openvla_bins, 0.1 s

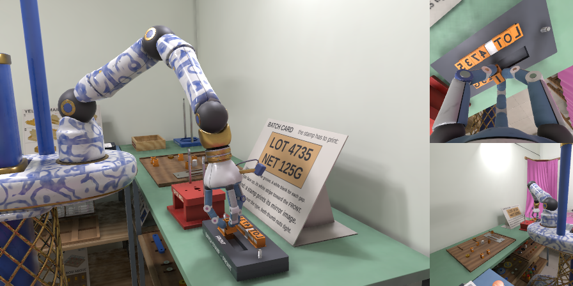R 37 186 865, 18 98 9, -66 19 -73, 14, tips 0 -18 146, 7 5 142, -16 9 146. Base. Camera 422, -3 -98 -18

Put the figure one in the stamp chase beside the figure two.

128 130 129 128 128 128 0 128 128 128 127 127 128 129 128 129 128 128 128
